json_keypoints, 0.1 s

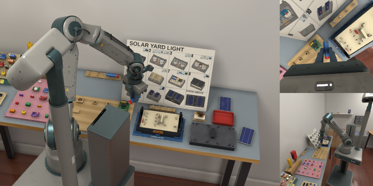R -3 -452 103, 3 -8 -100, -95 32 -5, 17. Base. Camera -643 791 1453, 32 -65 -69, -88 -47 3
{"arm": {"points": [-7.0, -443.4, 223.1, 14.3, -458.4, 104.5, -20.9, -446.5, 102.5]}, "base": [0.0, 0.0, 0.000]}

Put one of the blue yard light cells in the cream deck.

{"arm": {"points": [-44.4, -430.2, 223.2, -29.5, -445.2, 104.0, -55.1, -427.5, 102.7]}}
